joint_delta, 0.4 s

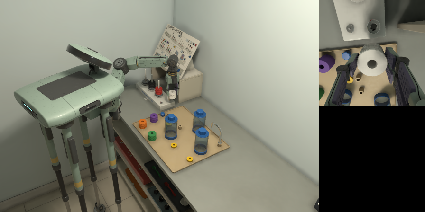R joints -43 113 77 98 -115 -98 52, 697 -93 147, 0 0 -100, 93 -37 0, 52. Torso joints 608. Base. Camera -608 -1247 1243, 59 57 -57, 70 -71 0

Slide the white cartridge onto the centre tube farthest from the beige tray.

R449545468396467429522494 B500500500
